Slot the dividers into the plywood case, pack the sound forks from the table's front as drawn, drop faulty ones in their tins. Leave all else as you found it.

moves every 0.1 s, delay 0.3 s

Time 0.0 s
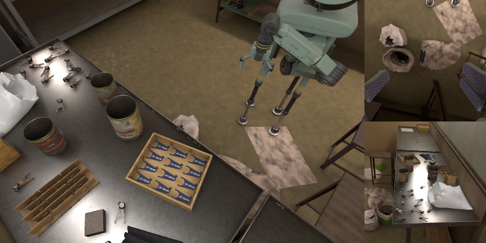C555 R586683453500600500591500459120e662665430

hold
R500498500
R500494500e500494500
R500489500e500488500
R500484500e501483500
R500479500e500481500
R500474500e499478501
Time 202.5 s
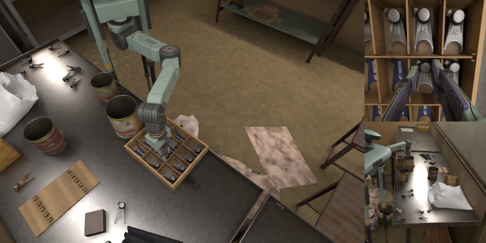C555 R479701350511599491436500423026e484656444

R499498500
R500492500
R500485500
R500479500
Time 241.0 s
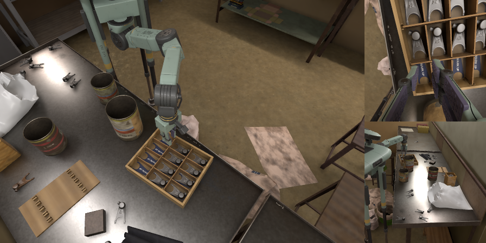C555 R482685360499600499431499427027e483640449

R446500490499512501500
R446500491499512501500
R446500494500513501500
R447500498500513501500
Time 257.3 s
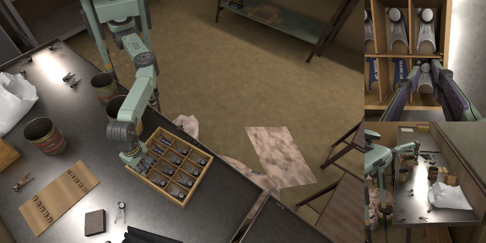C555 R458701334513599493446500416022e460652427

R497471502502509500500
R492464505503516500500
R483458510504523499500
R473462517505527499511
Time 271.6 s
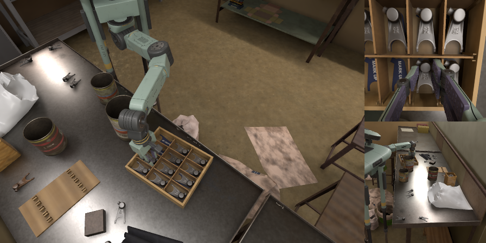C555 R465701345512599492446500416023e475647438

R499477501500501500500
R494476505501507500500
R488474509503515499500
R483466512504522498500
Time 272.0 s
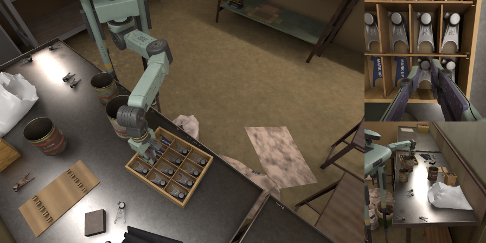C555 R465696345512599492446500416021e474645438

R480456513504527498512
R480452515505530498500
R479453515506530498500
R477454516506531498500
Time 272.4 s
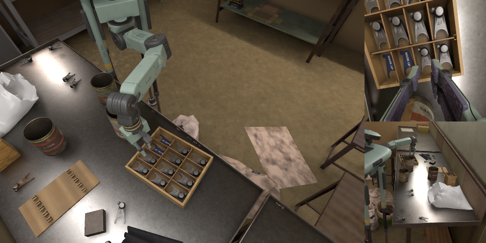C555 R459682349512599493426504433021e472639440

R474458518505532499500
R468464522505533499500
R463472526506534499500
R459484529506533499500
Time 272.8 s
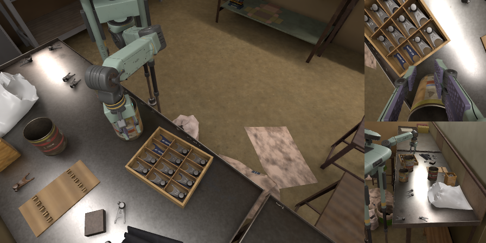C555 R450662356512599495404511473033e468629441

R457492531506532499500
R457498531506531499500
R455500531505531499500e499502498
R455501532505530500500
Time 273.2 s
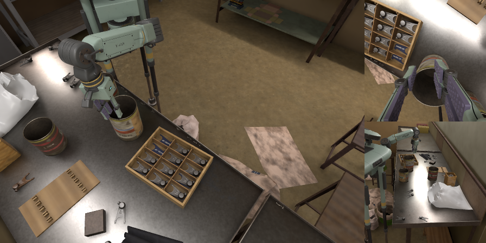C555 R433651368512599496404513523033e466623444

R456501531506529500500
R454501531506530500500
R454501532506530500500
R456501531505529501500
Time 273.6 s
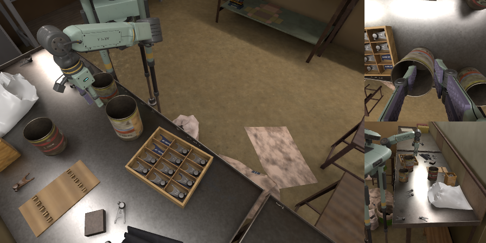C555 R415651381512599497424511565033e465623444

R457501530505529501500
R455500531506530501500
R455500531505530500500
R455501532505530501500e474498489
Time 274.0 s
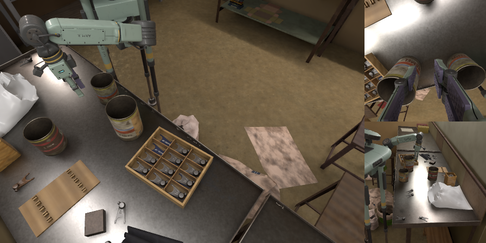C555 R395651395512599499461506592033e460623440

R456501531505529501500e473497491
R457500531505529501500e469499489
R455500531505530501500e466501489
R456500530505530501500e464502490
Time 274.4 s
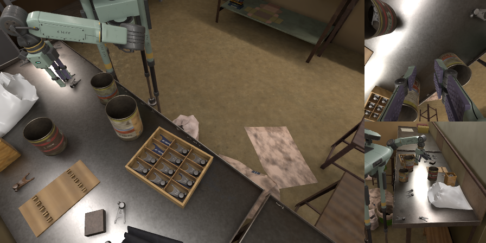C555 R376651409512599501506498600033e450623435

R456500531505530502500e461502492
R456501532505530502500e460503493
R456503532505530502500e458504494
R456507531505530502500
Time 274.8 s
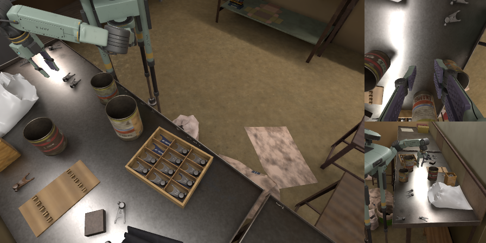C555 R356651423512599503549492587033e435623431

R456511530505531502500
R459515529505530502500
R460520529505530502500
R461524527504530503500
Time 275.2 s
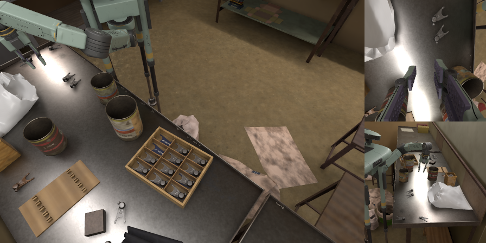C555 R337653437512599505583488555033e416625428

R461526527504530503500
R461527528505530503500e464513507
R462527527505529503500e468507510
R462527527504530503500e466512511
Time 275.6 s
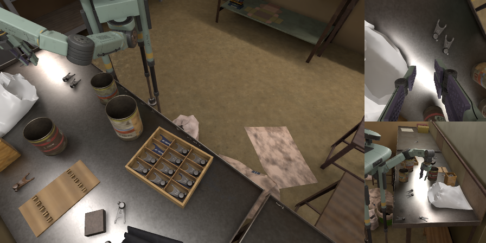C555 R317664451512599506599488505033e393634428

R462527526504530503500e464519511
R463528526505529503500e465518513
R464527526505528503500e469508517
R469522521503524503500e476505516
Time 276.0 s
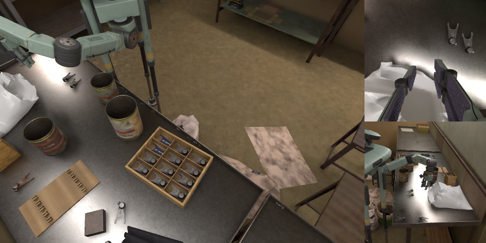C555 R303674462512599508594491466033e381637432

R475517517503519503500
R484511511502512503500
R492505505501506502500
R497501502500503501500
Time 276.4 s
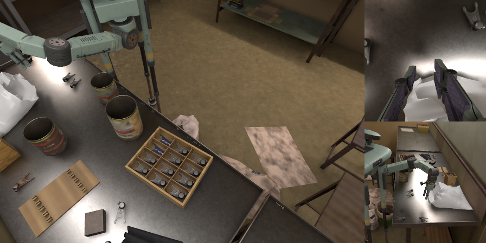C555 R289685472512599509573497432033e367643439

hold
hold
hold
R500500500
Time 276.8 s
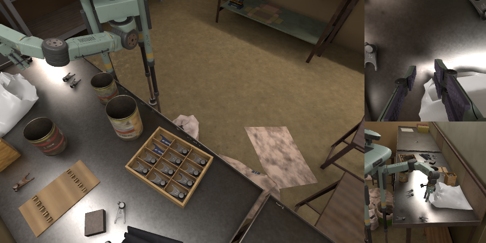C555 R285687474511599510567500425033e363645442

B500500499
B500500490
B500500474
B500500457
B500500446
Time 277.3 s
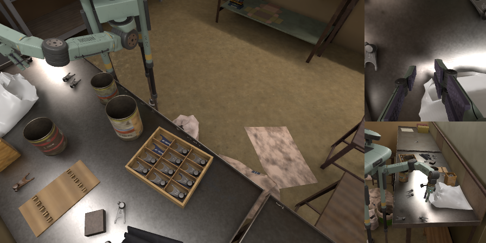C555 R285687474511599510567500426033e363645442

B500500439
B500500443
B500500452
B500500468
